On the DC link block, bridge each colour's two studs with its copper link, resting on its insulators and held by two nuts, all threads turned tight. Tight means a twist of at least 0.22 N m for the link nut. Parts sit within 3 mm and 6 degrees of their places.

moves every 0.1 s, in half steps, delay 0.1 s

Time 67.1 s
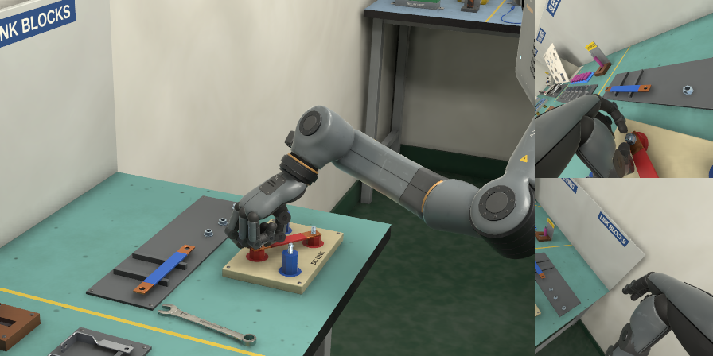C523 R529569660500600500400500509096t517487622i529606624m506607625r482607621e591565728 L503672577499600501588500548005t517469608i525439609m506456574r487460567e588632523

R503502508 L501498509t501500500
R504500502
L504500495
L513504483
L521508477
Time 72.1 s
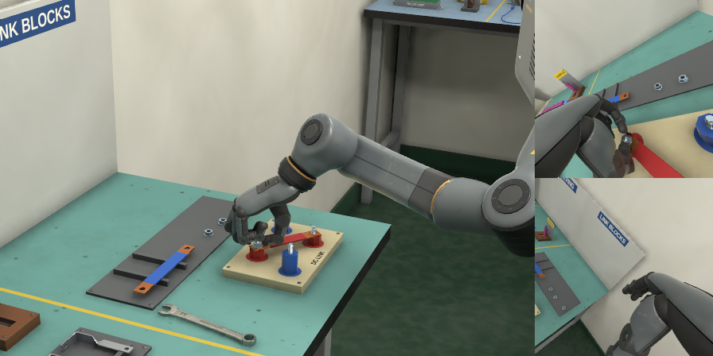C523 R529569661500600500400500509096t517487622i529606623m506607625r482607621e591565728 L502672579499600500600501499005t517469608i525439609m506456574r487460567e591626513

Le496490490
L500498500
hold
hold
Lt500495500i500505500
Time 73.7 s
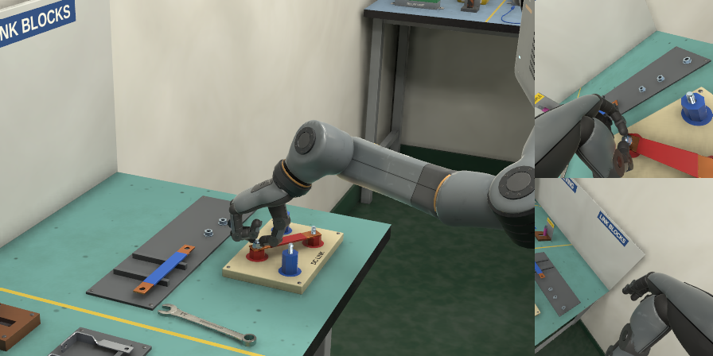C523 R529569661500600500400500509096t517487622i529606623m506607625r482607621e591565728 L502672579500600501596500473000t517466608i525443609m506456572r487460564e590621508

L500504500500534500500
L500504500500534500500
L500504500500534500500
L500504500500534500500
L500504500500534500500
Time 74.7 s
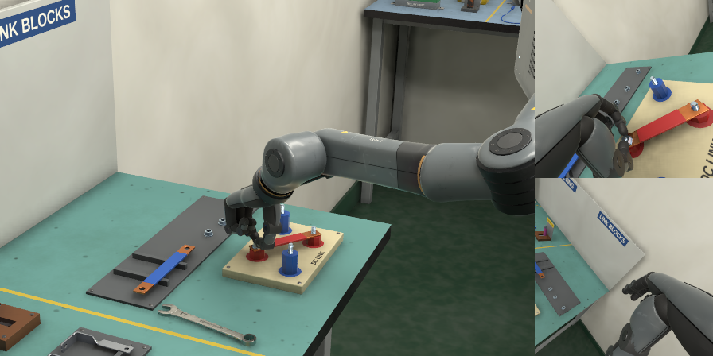C523 R529569661500600500400500509096t517487622i529606624m506607625r482607621e591565728 L502672580500600501560501420000t517466608i525443609m506456572r487460564e584607504

L500504500499534498500
L500504500500534500500
L500504500500534500500
L500504500500534500500
L500504500499542498500
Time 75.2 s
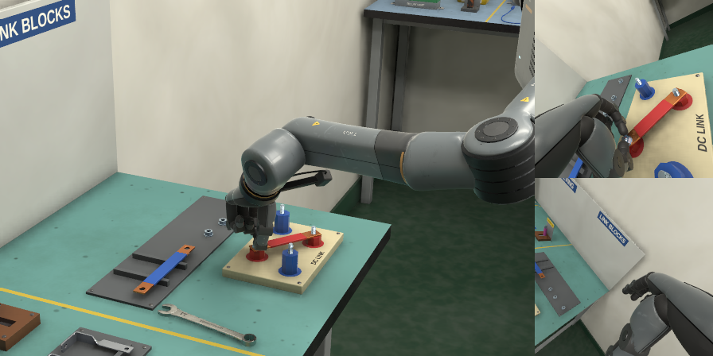C523 R529569661500600500400500509096t517487622i529606624m506607625r482607621e591565728 L502672581500600501529501404000t517466608i525443609m506456572r487460564e578605507

L501504502497554499500
L501504502500564500500e462500541
L501504502500568500500
L501504502500562500500
L503506501500550500500
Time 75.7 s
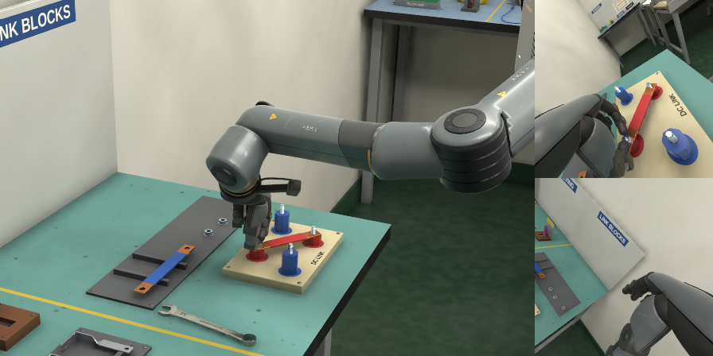C523 R529569661500600500400500509096t517487622i529606624m506607625r482607621e591565728 L502672581500600500479500402001t518467608i525443609m506456572r487460564e570605515

L503506501499542498500
L502508499497538499500t500494498i499506497m500500499r500499499
L500508500498538501500
L500510500500538500500
L502510499499538498500t500492497i499508496m500500499r500500499
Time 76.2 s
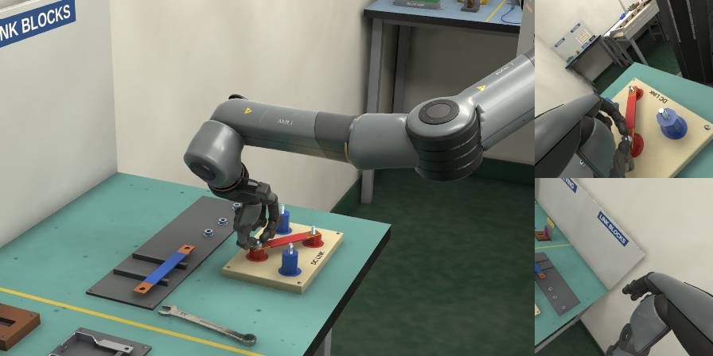C523 R529569661499600500400500509096t517487622i529606624m506607625r482607621e591565728 L502672581500600501441501419001t518467608i525442609m506456571r487459563e562605527

L502510499497538499500
L502508499497538499500t501491497i499509495m500500499r500500499
L502508499499538498500
L502506499499538498500t501490496i499510494m500500499r500500499
L502506499498536501500
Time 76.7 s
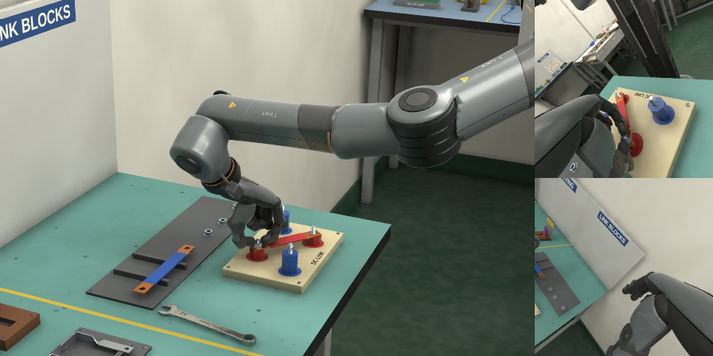C523 R529569661500600500400500509096t517487622i529606624m506607625r482607621e591565728 L502673581501600500417501445001t517467607i525443609m506456570r487459562e557604537

L500504500498528501500t501489496i499511494m500500499r500500499
L500504500
Lt502488495i499512493m500500499
L500504500500502500500
hold
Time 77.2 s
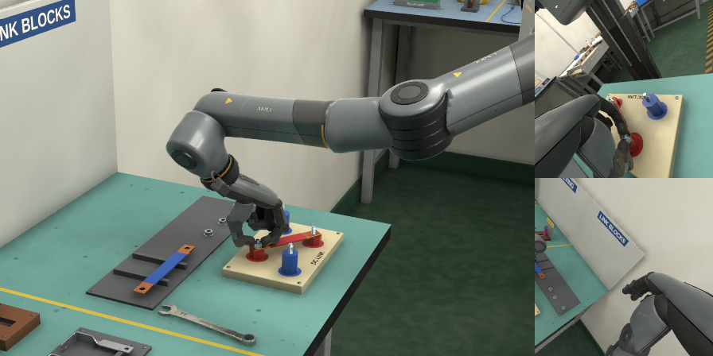C523 R529569661500600500400500509096t517487622i529606624m506607625r482607621e591565728 L503673581500600500411500455000t517466607i525443609m506456569r487459561e556604540

Lt502487494i499513492m500500499r500499499
L500500500
Lt502486493i499514491m500500499
hold
Lt502484492i499515490m500500499r500500499
Lt501490496i499510495
Lt500498499i500502499m500500501r500500501
Lt500501500i500499500m500500501r500500501
Lt500502500i500498500
Lt500503500i500497500
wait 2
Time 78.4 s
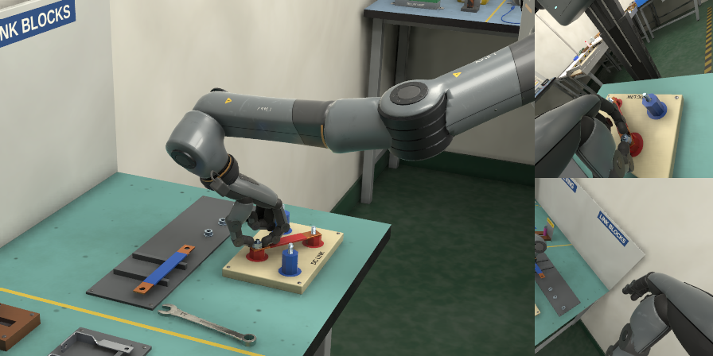C523 R528569661500600500400500509096t517487622i529606624m506607625r482607621e591565728 L502673581500600500410500456004t517469607i525440609m506456568r487458560e556604540

L500500500t500500501i500498500m500500502r500501502
L500500500500492500500t500499500i500499500m500500505r500501504
L500500500500472500500m500500505r500501505
L499500498500446500500m500500504
L500500496500420500500
L498498494500402500500e550510407
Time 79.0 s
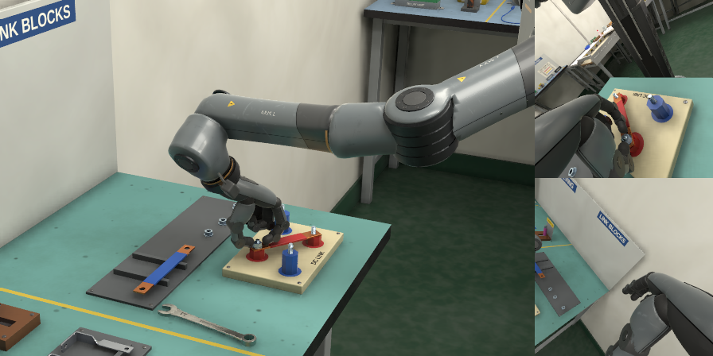C523 R528569661500600499400500509096t517487622i529606623m506607625r482607621e591565728 L502673582500600500422500438005t517469607i525439609m506456573r487459565e559605535

L497496495500394500500m500500501
L498496497502392499500
L501500497503392501500
L500500496501394502500r500500501
L502500499501402502500e560510452
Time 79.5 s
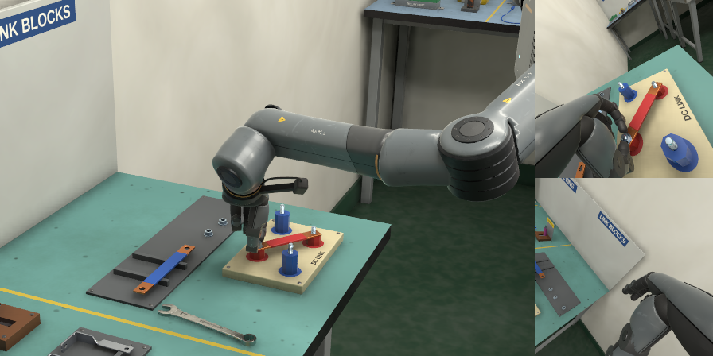C523 R528569661500600499400500509096t517487622i529606624m506607625r482607621e591565728 L502673580501600499516499401004t517468607i525439609m506456574r487459566e578606508

L504500502503406501500e564550478
L503500501503406501500e565574499
L502500499501404502500
L502500499499400503500
L502500499498396501500
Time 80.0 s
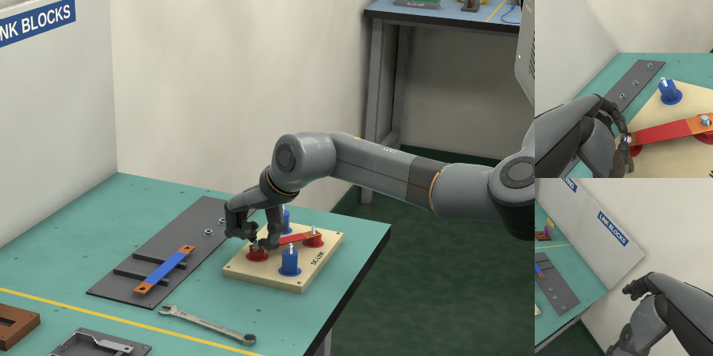C523 R529569661500600500400500509096t517487622i529606623m506607625r482607621e591565728 L502673580501600501588500452004t517468607i525439609m506456574r487459567e592623509

L502500499498392501500m500500501
L502500499498394501500
L502500499498428501500
L501498502498470501500
L502500499
